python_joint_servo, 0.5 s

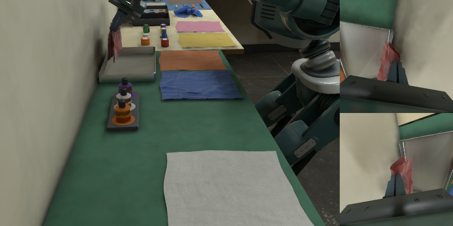R joints 88 48 -73 89 -105 73 -52, 617 -234 184, 54 18 -83, -84 0 -54, 2. L joints 107 9 -103 73 -97 63 -24, 618 -31 182, 54 -16 -83, 84 0 55, 2. Torso joints 267. Base. Camera 478 1162 449, -3 -89 -45, -100 4 -1
right.servo_j([1.533, 0.831, -1.282, 1.550, -1.830, 1.275, -0.914])
right.gripper.move(0.002)
left.servo_j([1.873, 0.157, -1.794, 1.278, -1.697, 1.091, -0.410])
left.gripper.move(0.002)
torso.move(0.267)
base.move(0.000, 0.000, 0.000)

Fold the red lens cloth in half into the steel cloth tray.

right.servo_j([1.482, 0.814, -1.295, 1.495, -1.874, 1.187, -0.945])
right.gripper.move(0.000)
left.servo_j([1.818, 0.119, -1.817, 1.202, -1.739, 1.034, -0.425])
left.gripper.move(0.000)
